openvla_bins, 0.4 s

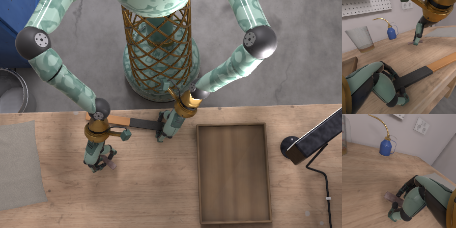R -181 139 1046, 30 42 86, -69 72 -12, 9, tips 14 19 90, 16 44 92, 6 37 57. L -39 37 1096, -51 6 86, 14 -98 15, 12, tips 14 -22 91, 14 -55 92, 6 -38 52. Camera 1087, 0 -16 -99

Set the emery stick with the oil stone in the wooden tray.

151 89 133 127 119 72 18 128 128 128 128 127 128 128 128 127 128 128 128 128 128 128 0 128 128 128 128 128 128 128 128 128
